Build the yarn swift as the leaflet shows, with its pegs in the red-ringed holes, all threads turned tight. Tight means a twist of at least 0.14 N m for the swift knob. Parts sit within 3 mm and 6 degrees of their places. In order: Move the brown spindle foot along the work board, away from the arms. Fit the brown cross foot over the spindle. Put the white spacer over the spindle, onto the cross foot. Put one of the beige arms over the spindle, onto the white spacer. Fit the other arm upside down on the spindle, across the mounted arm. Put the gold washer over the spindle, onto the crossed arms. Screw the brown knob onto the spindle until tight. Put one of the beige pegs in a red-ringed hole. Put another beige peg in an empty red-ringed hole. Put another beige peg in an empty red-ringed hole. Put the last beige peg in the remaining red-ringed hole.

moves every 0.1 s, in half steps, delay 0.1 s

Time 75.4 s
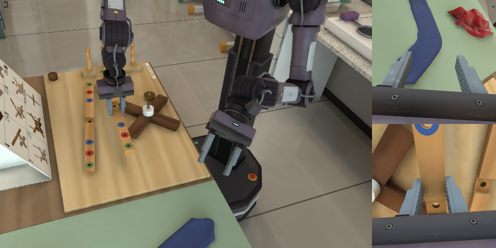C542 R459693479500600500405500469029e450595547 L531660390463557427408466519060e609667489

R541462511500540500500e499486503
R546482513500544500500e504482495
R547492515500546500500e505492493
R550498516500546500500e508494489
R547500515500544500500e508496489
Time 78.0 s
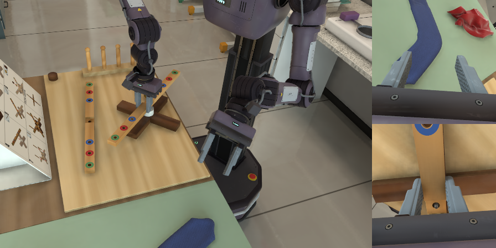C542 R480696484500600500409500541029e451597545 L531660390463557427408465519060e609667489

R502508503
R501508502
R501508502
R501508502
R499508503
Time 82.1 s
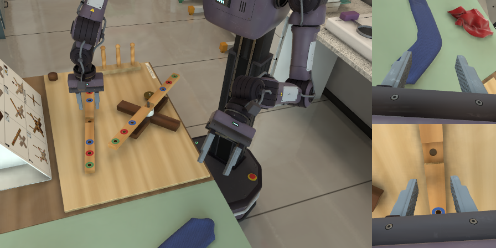C542 R433701488500600500402500479044e447595552 L531660390463557427408466519060e609667489

hold
R500506500
R499516498
R500530500
R501538502
R502534503
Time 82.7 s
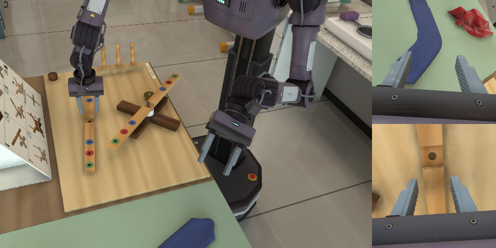C542 R432707487500600500402500479044e448599550 L531660390463557427408466519060e609667489

R502522503500500500460
R501510502498500501460
R501504502498500501460
R501500502500500500500
R501498502500500500464
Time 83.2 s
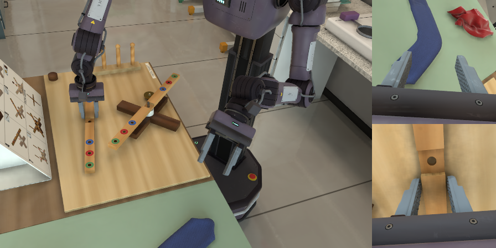C542 R432711487500600499402500479030e448601550 L531660390463557427408466519060e609667489

hold
hold
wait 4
R502486503
R505472502499500498500
R515448498494500494500
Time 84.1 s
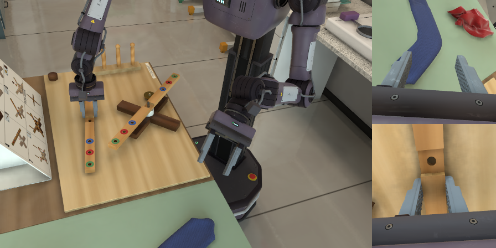C542 R432708487500600499402500479029e448600551 L531660390463557427408466519060e609667489

R526434497491498489500
R521452500492498491500 Le514490481
R508482502 Le532480466
Le538476461
Le535472460
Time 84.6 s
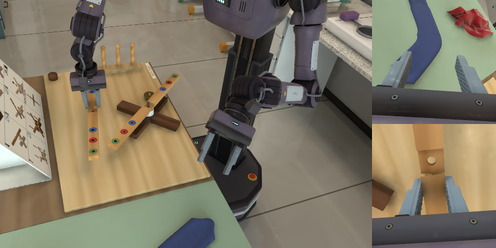C542 R436699487506600495403505478029e445595556 L531660390463557427408466519060e615664483

Le534470458
Le532466459
R521472500492500491500 L499494510501504502500e520478475
R551432492482500476500e485476543 L492488518500512504500
R569408489474498466500e479476565 L481478536500524512500
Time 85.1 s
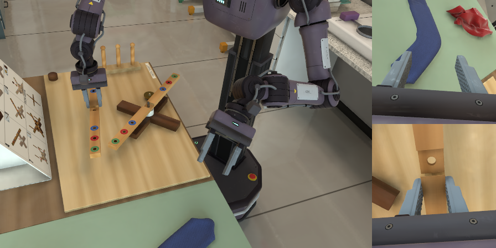C542 R441693485514598489403511477029e443592562 L530659391460557428409464523060e623658477

R576400489470498462500e480488571 L472470557501538518500e489518522
R578398488469498460500e485498571 L465464572501550522500e495510516
R579398485469496460500e490500563 L463456581502558524500
R579400485469496460500 L462458588502560524500
R577400486469498460500 L463454590501562527500
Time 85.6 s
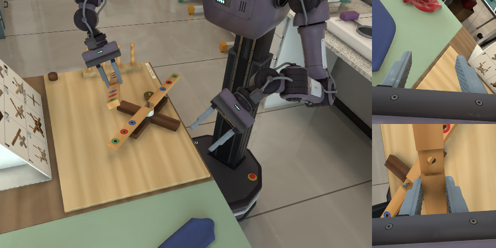C542 R462666481547580463413536467029e439591582 L521649411422545457438448558060e622661481

R578412488469498460500 L463452590501562527500
R576430489470498462500 L466450590501560527500
R575452490470498462500 L467452592501562527500e493484472
R575472490467498461500 L467454592501562527500e509468458
R575484490467498461500 L470460590501560527500e509464454
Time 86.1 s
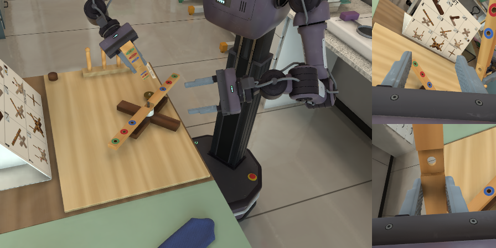C542 R482649478571545445430553453029e439601594 L511637436403523509493438578060e622657476

R575488490468498463500 L475468590500562528500e497466454
R567488492471500464500 L480480587501558527500e486466455
R562488495471500466500 L482488579502552524500e478468457
R549490498478500473500 L483494564501542518500e474474462
R533492498486500483500 L483496548500528512500e478478469
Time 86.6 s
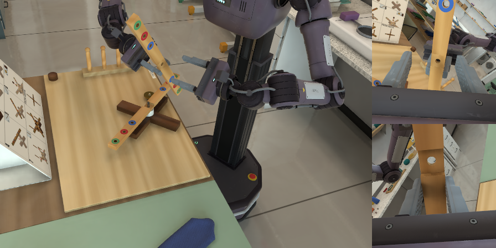C542 R499646475579505439448558437029e441614594 L505632457417502556544441568060e619649465

R518494499491500491500 L478496538499514507500e480488484
R508498502496500497500 L468498534
L462498535
L461498533
R501498502 L467498528
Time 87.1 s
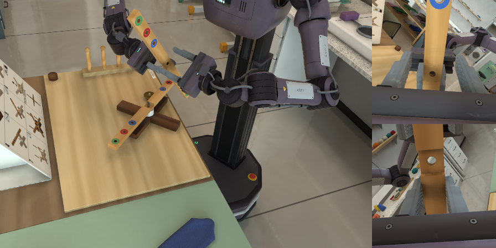C542 R501646475579500439450557435029e442616593 L496632467421500561550443565060e613650464

L479498519
L491498509
hold
hold
hold
L501500502500500500460
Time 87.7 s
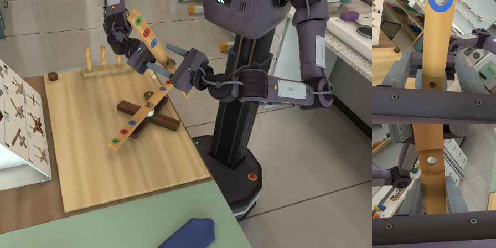C542 R501646475579500439450557435029e442616593 L493632469421500561550443565060e611651465

L501500502500500500460
L504498503500500500460
hold
L503498501500500500460
L501498502500500500460
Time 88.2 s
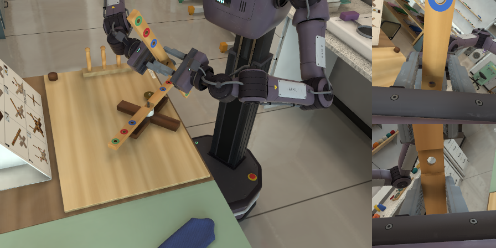C542 R501646475579500439450557435029e442616593 L493632469421500561550442565030e611651465

hold
hold
R504498503500500500525
hold
hold
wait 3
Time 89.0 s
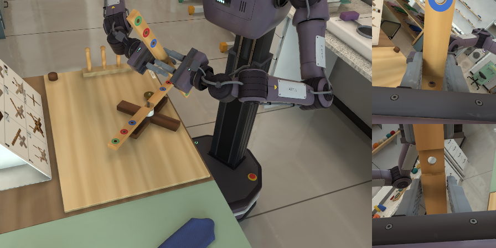C542 R501646475579500439450558435049e442616593 L493632469421500561550442565029e611651464

R501500502
R496500505
R490500510
R477498520
R467498530
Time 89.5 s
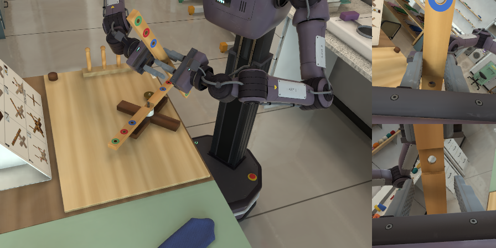C542 R499646476579500439450558435054e442615596 L493632469421500561550442565029e611651465

R465498531
R474498524
R479500516503500505500 L502500503497500499500
R478502514506500510500 L498502505493500495500
R464506525516500521500 L493502513486500487500
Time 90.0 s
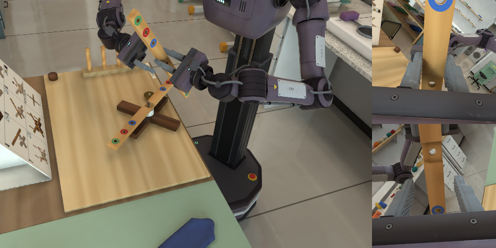C542 R491646483579503439448557436054e442612602 L493632469421502561550443566029e611650464

R442510539526500534500 L488504520478500480500
R422518553534500545500 L484510529471502477500
R408526561537500550500e498444517 L481516531466504473500
R400532563539498554500 L483530530465504471500e462452462
R398538564542498554500 L483546528465504471500e469442460
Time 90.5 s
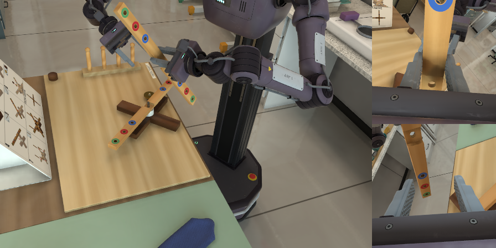C542 R471651496569547445428550452054e443598609 L488636476426533558540452578029e603641455

R401542565542500554500 L485562527465504471500e468438463
R400542567542500554500 L485572527466504468500e459438468
R397540569542498554500 L485576527466506468500e447438475
R395538570542498554500 L487576526467508470500e434444484
R399534566541500553500e494466457 L488576527467508470500e424450495
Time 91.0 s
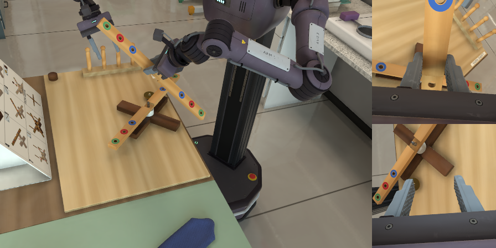C542 R443662514534590473409525467054e441590603 L483655483444569545533469589029e591625448

R408530561539500549500e498458455 L488576527466508468500e414444502
R426522548531500540500e499466462 L490574526468508468500e406438512
R451514532520500528500 L489572525468508468500e397436525
R478506517511500515500 L489572525468510468500e393442542
R494502506 L491572525470510467500e389446560
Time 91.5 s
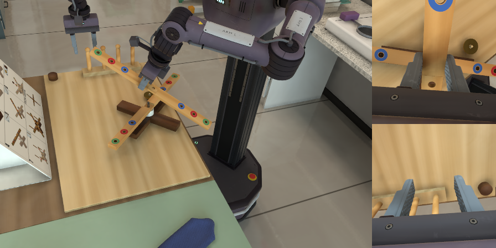C542 R423669527501600499404501471054e441584597 L478676490472593523534488593029e565609453

R501500502 L493566525472510467500e389452576
L491558521474510471500e399462589
L494544515481506479500e425478579
L499524510488504486500e451484560
L503512505493502492500
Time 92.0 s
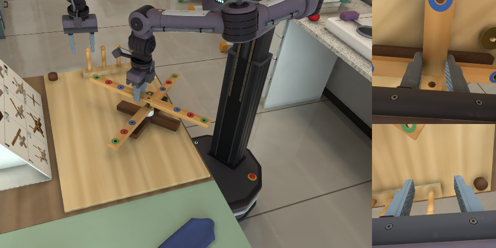C542 R422669527500600500404500471054e441584597 L475692495499600502540499592029e543600473

hold
hold
hold
hold
hold
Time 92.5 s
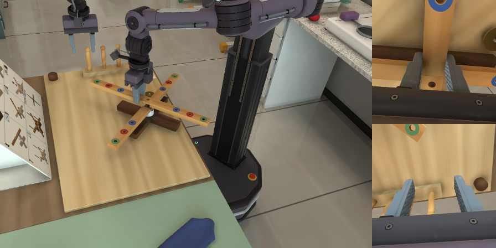C542 R422669527500600500404500471054e441584597 L475693496501600500540500592029e542600474

hold
L503496501
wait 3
L505498502
L507500501
L507500501
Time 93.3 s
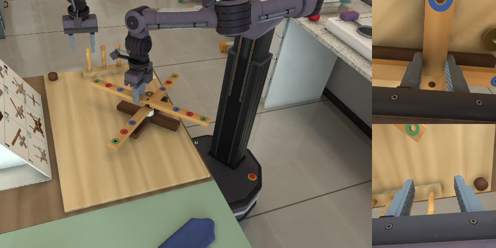C542 R422669527500600500404500471054e441584597 L475693496501600500540500592029e542600474

L507500501
L505502502
L504506500
L504508500
L503506501
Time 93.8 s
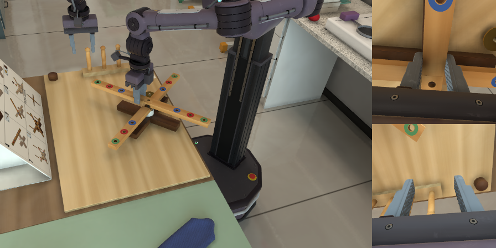C542 R422669527500600500404500471054e441584597 L476695496501600500540500592029e542601474

L503502501
L504500500
L504500500
hold
hold
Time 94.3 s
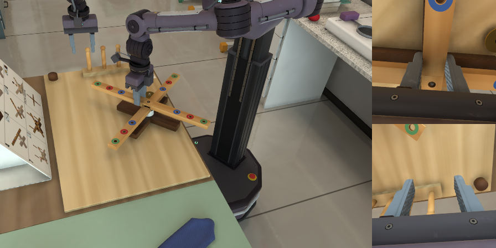C542 R422669527500600500404500471054e441584597 L476696496501600500540500592029e542601474

hold
L504498503501502502500
hold
L504500500498500501500
hold
L503502501
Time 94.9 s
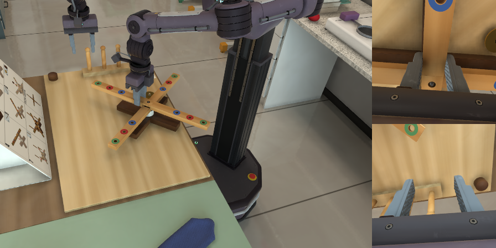C542 R422669527500600500404500471054e441584597 L476697496500600500541500591029e542601474

L503504501
hold
L504502500
L504502500
L503502501
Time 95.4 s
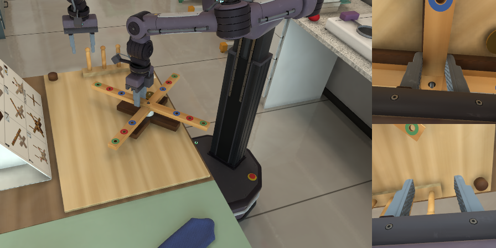C542 R422669527500600500404500471054e441584597 L476698496500600500541500591029e542602474

L503502501
L503504501
L504504500
L504504500
hold
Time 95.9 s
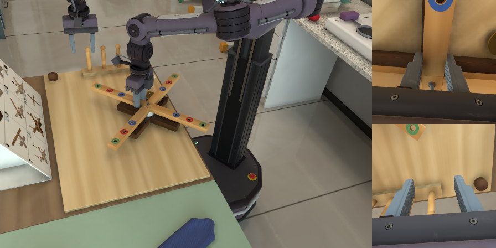C542 R422669527500600500404500471054e441584597 L476699496500600500541500591029e542603474

hold
hold
L503500501500500500515
hold
hold
hold
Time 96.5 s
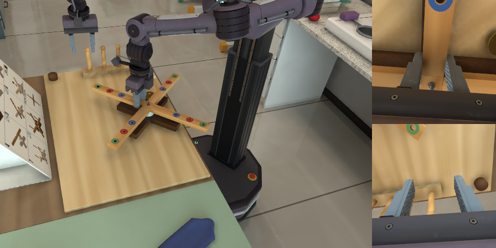C542 R422669527500600500404500471054e441584597 L476699496500600500541500591029e541603475

hold
hold
hold
R512498500500496500500 L505490502
R522498499500490500500 L504480500
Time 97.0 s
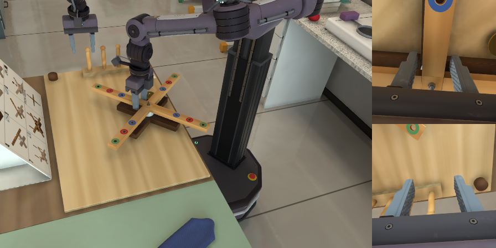C542 R423669527500600500405500469054e441584597 L476699496500600500541500591044e542603474

R543498499501480502500 L505458497
R568502499501468502506 L509432495e505450488
R589514496498456501500 L524414486e517420481
R604528494500450500500 L547406469e539404467
R611546493500446500500 L571414451e562412451
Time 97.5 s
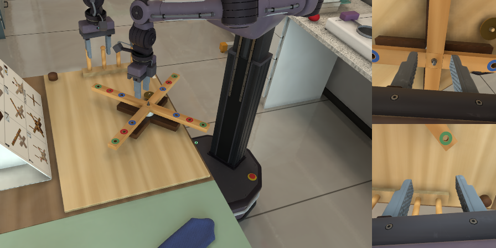C542 R442673526499600500420500440060e441584597 L481681492500600499541501591044e547586468

R612560492500446500500 L590428436e585434439
R611568493500446500500 L601450427e596458437
R611572493500446500500 L603474426502500499500e598476442
R603568495499450498500 L603490426e600490449
R592560496499456498500 L603496426e602496457
